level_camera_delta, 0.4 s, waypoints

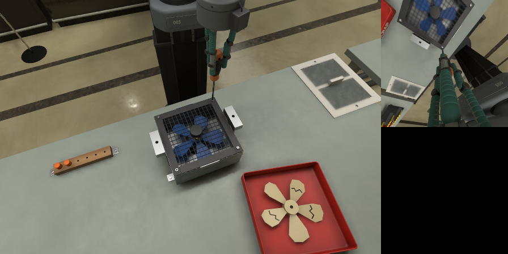R 52 434 451, 0 100 0, -99 0 -13, 33. Base. Camera 687, -4 86 50, 100 4 0

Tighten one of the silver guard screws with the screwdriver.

R498500500500390500491 B500500500
